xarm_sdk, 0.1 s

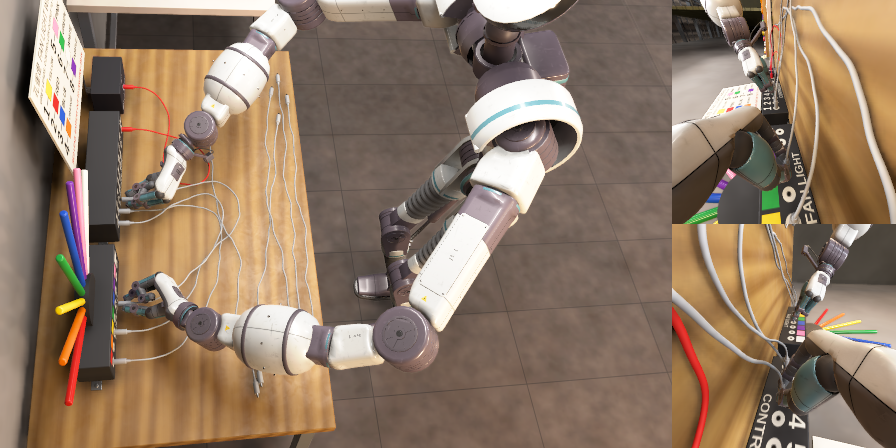R 869 8 47, 86 5 -51, 1 99 12, 0, tips 19 45 153, 25 71 156, 9 56 79. L 867 306 46, 86 -5 -51, -2 99 -13, 0, tips 19 -46 153, 25 -72 156, 9 -56 78. Base. Camera 693 1027 1608, -19 -50 -85, -98 13 15
right.set_servo_cartesian([868.5, 8.2, 46.9, 166.7, 58.7, 168.0])
right.set_gripper_position(0)
right.move_thumb(19.1, 45.3, 153.1)
right.move_index(25.1, 71.1, 156.0)
right.move_middle(8.5, 55.6, 78.6)
left.set_servo_cartesian([867.3, 305.8, 46.3, -165.9, 58.6, -166.8])
left.set_gripper_position(0)
left.move_thumb(18.8, -46.2, 152.9)
left.move_index(24.6, -72.1, 155.5)
left.move_middle(8.8, -55.5, 78.2)
base.move(0.0, 0.0, 0.0)

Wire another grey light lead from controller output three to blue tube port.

right.set_servo_cartesian([870.6, 7.2, 45.9, 166.7, 58.8, 168.0])
right.set_gripper_position(1)
right.move_thumb(23.1, 66.8, 145.3)
right.move_index(28.0, 49.2, 147.9)
right.move_middle(8.5, 55.6, 78.5)
left.set_servo_cartesian([870.3, 306.8, 45.3, -166.0, 58.6, -166.8])
left.move_thumb(22.7, -67.1, 146.0)
left.move_index(28.2, -50.3, 147.6)
left.move_middle(8.8, -55.6, 78.5)
base.move(0.1, 0.0, 0.0)
